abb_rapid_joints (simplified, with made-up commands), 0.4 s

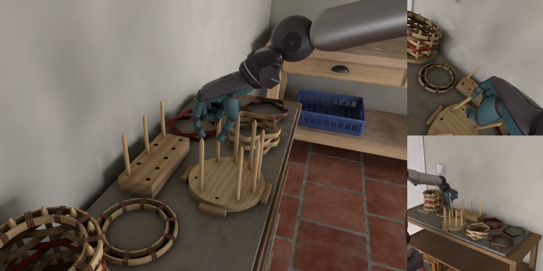R joints -26 11 -20 98 10 29 -7, 579 95 184, 10 2 -100, 98 15 10, 7, tips 20 28 125, 21 66 124, 6 35 74, -9 33 67, -20 34 60. Torso joints 581. Base. Camera 390 637 525, 31 -80 -52, -93 -36 1
MoveAbsJ [-25.7,10.9,-19.7,98.3,9.5,29.0,-7.2], v10, fine, tool0;
g_MoveTo 7.1;
Set_thumb [20.0,28.2,124.5];
Set_index [20.8,65.7,123.9];
Set_middle [5.6,34.9,74.2];
Set_ring [-9.3,32.7,67.3];
Set_little [-19.9,34.1,60.4];
Set_torso [581.0];
Set_base [0.0,0.0,0.0];

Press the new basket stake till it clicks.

MoveAbsJ [-22.3,18.8,-21.4,85.1,16.0,37.0,-13.6], v150, fine, tool0;
g_MoveTo 6.1;
Set_thumb [20.3,28.7,124.6];
Set_index [21.0,63.5,124.4];
Set_middle [5.6,34.9,74.1];
Set_ring [-9.5,32.7,67.4];
Set_little [-19.3,34.2,60.3];
Set_torso [580.1];
